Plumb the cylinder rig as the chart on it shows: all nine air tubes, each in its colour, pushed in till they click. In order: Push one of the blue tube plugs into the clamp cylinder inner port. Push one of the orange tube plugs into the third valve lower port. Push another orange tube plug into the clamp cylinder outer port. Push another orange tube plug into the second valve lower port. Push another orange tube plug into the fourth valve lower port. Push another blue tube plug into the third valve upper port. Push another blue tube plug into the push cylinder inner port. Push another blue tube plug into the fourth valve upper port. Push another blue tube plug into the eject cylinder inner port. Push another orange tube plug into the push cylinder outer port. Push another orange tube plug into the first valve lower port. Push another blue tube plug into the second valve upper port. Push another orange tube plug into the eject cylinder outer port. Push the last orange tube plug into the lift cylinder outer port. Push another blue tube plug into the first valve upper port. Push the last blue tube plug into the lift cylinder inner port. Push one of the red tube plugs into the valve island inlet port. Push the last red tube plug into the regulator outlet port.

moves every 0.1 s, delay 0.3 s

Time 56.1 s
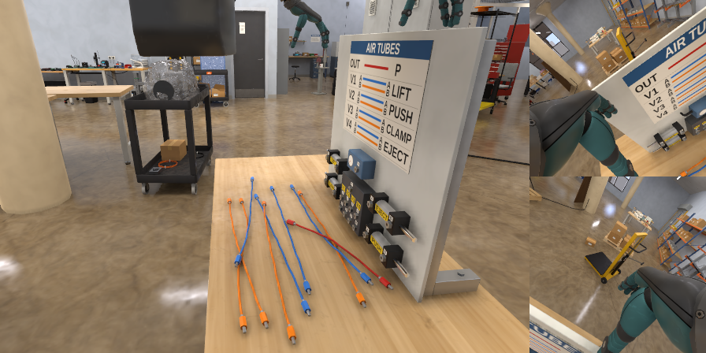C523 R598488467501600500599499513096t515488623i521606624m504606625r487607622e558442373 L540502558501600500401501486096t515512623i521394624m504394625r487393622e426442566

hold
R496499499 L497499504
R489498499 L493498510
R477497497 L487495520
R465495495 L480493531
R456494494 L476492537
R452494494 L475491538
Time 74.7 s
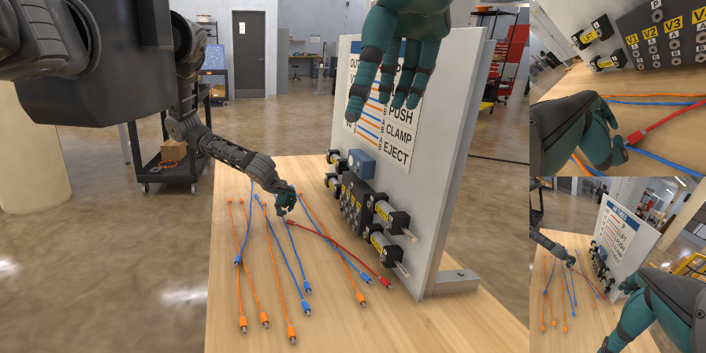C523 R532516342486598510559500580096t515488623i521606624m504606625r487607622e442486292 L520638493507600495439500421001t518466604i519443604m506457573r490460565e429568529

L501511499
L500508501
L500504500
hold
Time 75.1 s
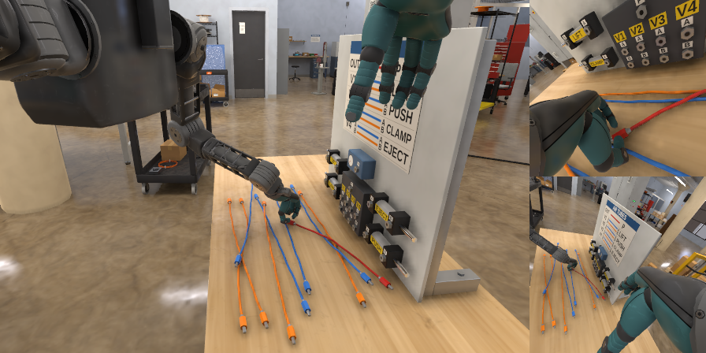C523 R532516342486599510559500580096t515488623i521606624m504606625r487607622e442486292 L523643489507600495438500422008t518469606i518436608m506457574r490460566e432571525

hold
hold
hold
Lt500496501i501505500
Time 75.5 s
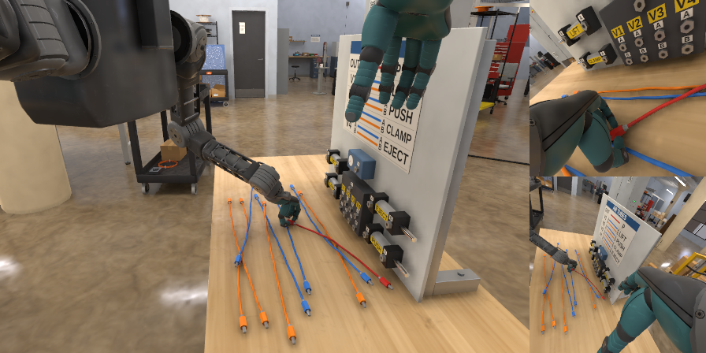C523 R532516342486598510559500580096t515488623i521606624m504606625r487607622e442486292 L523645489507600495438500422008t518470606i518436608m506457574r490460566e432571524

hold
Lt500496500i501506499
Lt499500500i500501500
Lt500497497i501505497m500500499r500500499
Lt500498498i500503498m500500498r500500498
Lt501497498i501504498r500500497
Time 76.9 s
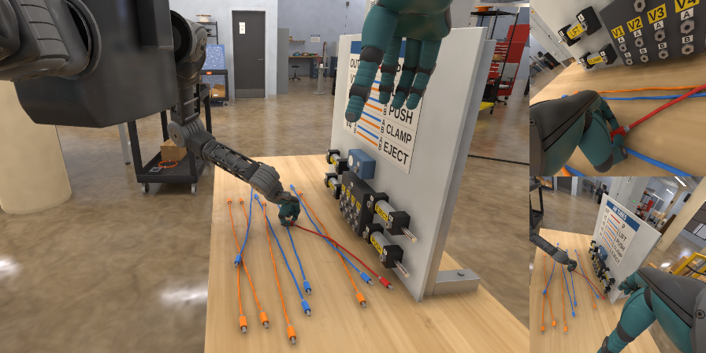C523 R532516342486598510559500580096t515488623i521606624m504606625r487607622e442486292 L523645489507600495438500422002t518466606i519442608m506457570r490460562e432571524

L493487511500506500500t501490495i502510494m500500499r500500499
L494491520500511500500e496480532
L496495529500515500500t500488495i501511494m500500499r500500499e498472540
L498497534500517500500e500466542
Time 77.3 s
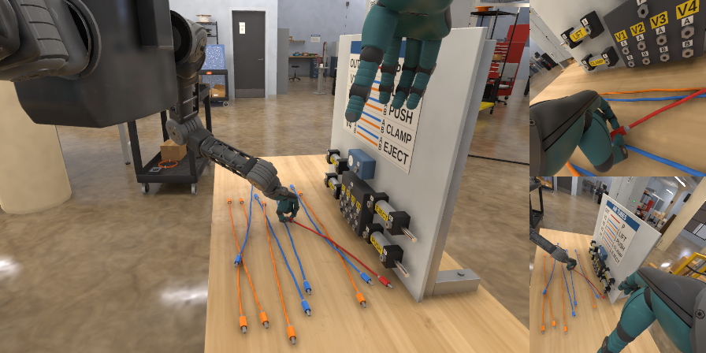C523 R532516342486598510559500580096t515488623i521606624m504606625r487607622e442486292 L521641490506600494435500424002t519466606i520442608m506457569r490459562e431570527

L498498535500518500500t500487493i501512493m500499499r500500499e502462541
L498499535500518499500i502513492e505460540
L498499536500519500500t501486492m500500499e508458536
L498499536499519500500i503514492m500500499r500500499e510457532
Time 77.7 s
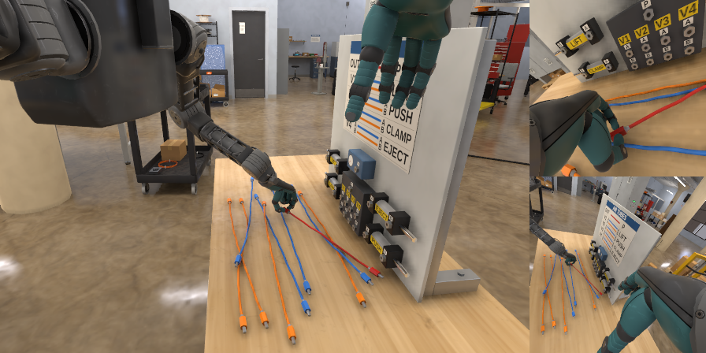C523 R532516342486598510559500580096t515488623i521606624m504606625r487607622e442486292 L519639503505600493420500440001t518466607i519442608m506456568r490459560e429559542

L499499536499518500500e512458527
L498500535500518500500t501485491i503515491m500500499e514461522
L499499535500518500500e514464518
L498499535500518500500t501483490i503516489m500500499r500499499e511470513
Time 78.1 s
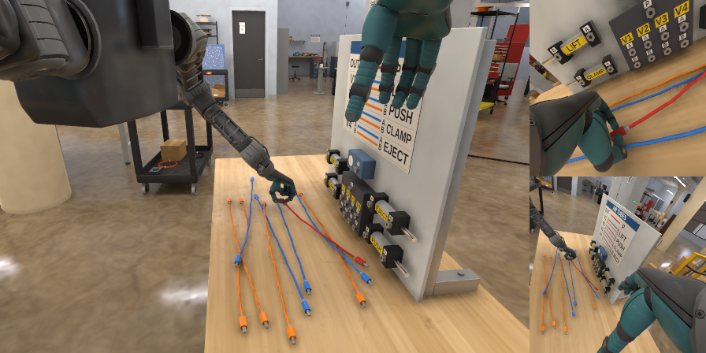C523 R532516342486598510559500580096t515488623i521606624m504606625r487607622e442486292 L518639519503600492406500465002t518466607i518442608m506456567r490459559e433541558

L497500535500518500500e509474510
L496501535500519500500t501482489i503517488
L496501536500519500500
L496501536500518500500i503518488m500500499r500500499
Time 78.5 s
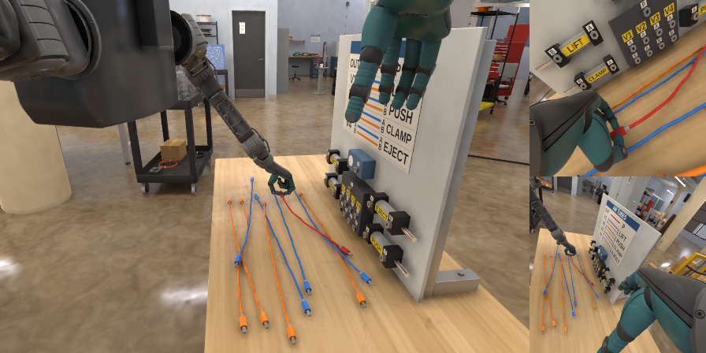C523 R532516342486598510559500580096t515488623i521606624m504606625r487607622e442486292 L517638534500600491400500491001t518466607i519442609m506456566r490458559e438525566

L496501535499518500500t502481487i504518487
L497501535499518500500
L497501536500518500500t502480487i504519487m500499499
L496501535500519500500t502479486i505520486
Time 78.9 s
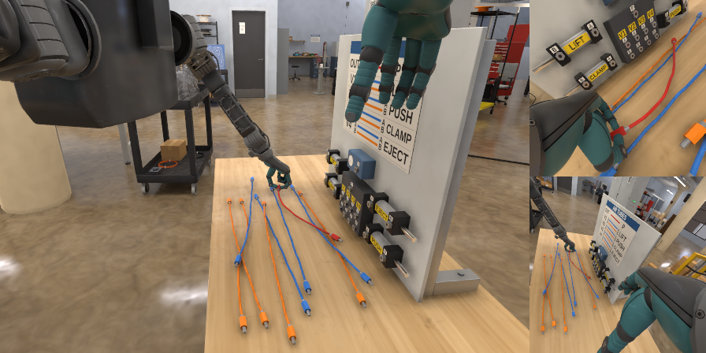C523 R532516342486598510559500580096t515488623i521606624m504606625r487607622e442486292 L515639550498600492402499519001t518466607i519442608m506456565r490458558e440518568

L495501535500519500500
L496501536500518500500
L497502535500518500500t502478485i505521485m500500499r500499499e511520493
L497503534500518500500e513524490
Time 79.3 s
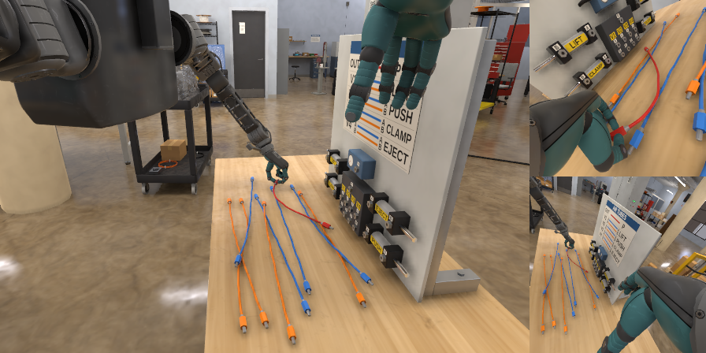C523 R532516342486598510559500580096t515488623i521606624m504606625r487607622e442486292 L513639565495600492411500546002t518466607i518442608m506455564r490458557e443519568

L495505530500516500500
L497507523501512500500
L498511515501507500500
L499511507500503500500
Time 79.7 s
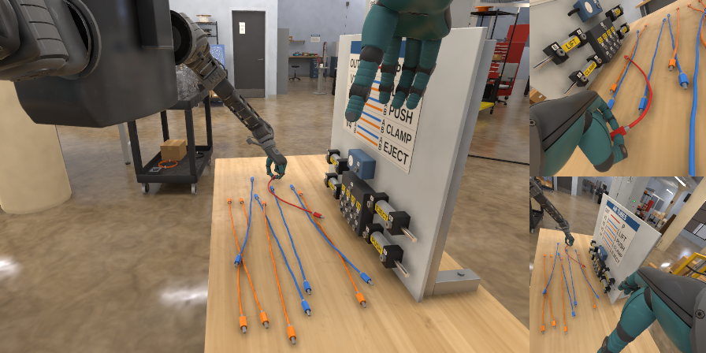C523 R532516342486599510559500580096t515488623i521606624m504606625r487607622e442486292 L511640580494600493427500568002t519466607i518442608m506455563r490457556e449528565

L499509502500501501500
hold
L501501500
hold
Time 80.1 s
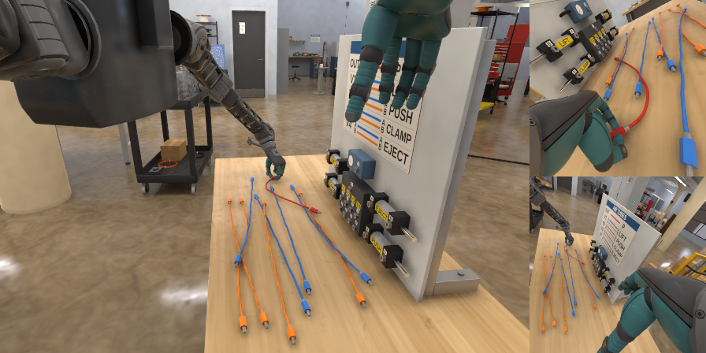C523 R532516342486599510559500580096t515488623i521606624m504606625r487607622e442486292 L510644585493600494433500575002t519466607i518442608m506455563r490457556e455538560

hold
hold
hold
hold
